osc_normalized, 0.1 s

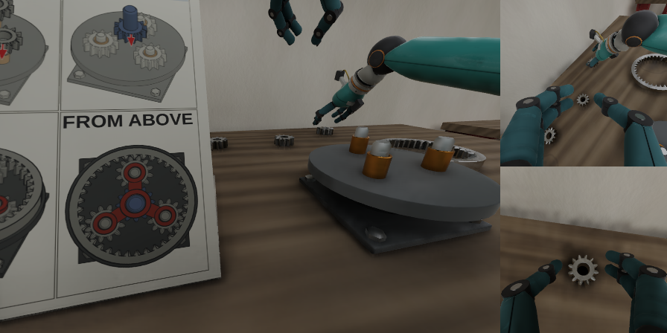R 749 -396 52, 74 1 -67, 14 -98 14, 64, tips 0 -41 146, 12 40 146, -12 40 147. L 557 -192 236, 64 -45 -62, -73 -61 -30, 29, tips 0 24 145, 12 -23 146, -12 -23 147. Base. Camera 192 -18 139, 90 -18 -39, -20 -98 0

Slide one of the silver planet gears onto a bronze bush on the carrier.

[0.000, 0.000, 0.000, 0.000, 0.000, 0.008, -0.02, 0.000, 0.000, 0.000, 0.000, 0.000, 0.000, 0.000, 0.000, 0.000, 0.000, 0.000, 0.000, 0.000, 0.000, 0.000, 0.54, 0.000, 0.000, 0.000, 0.000, 0.000, 0.000, 0.000, 0.000, 0.000, 0.000, 0.000, 0.000]
